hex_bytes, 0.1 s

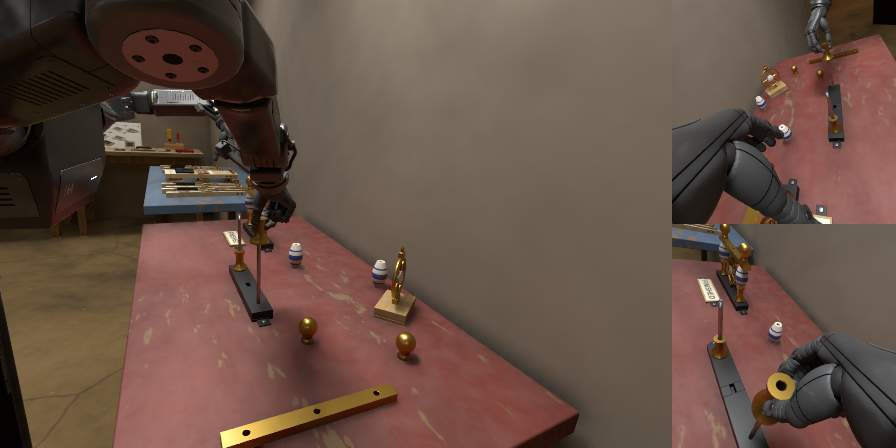R -136 192 650, -34 93 12, 42 4 91, 13, tips 14 26 105, 19 53 104, 4 51 100, -9 34 55, -18 32 50. L -322 109 1049, -15 95 -26, -86 0 51, 81, tips 13 10 103, 18 -89 104, 3 -90 105, -11 -90 102, -24 -88 86. Camera 386, 2 27 96, 100 -7 0

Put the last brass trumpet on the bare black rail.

7D28038737FE7F8803FFF800800800800800800800800800800800800800800800800800800800800800000800800800800800800800800800800800800800800800
